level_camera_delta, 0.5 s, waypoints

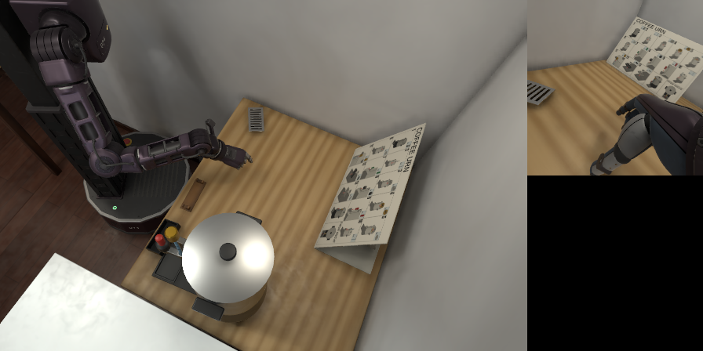R -33 1075 630, 6 95 29, 98 0 -19, 55, tips 13 -7 104, 12 85 105, 5 37 62, -8 34 55, -18 33 50. Base. Camera 1152, 4 88 47, 100 -5 0

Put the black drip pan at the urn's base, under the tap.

R440500390500515500501t499499500i500501500m500499500r500499499l500500500
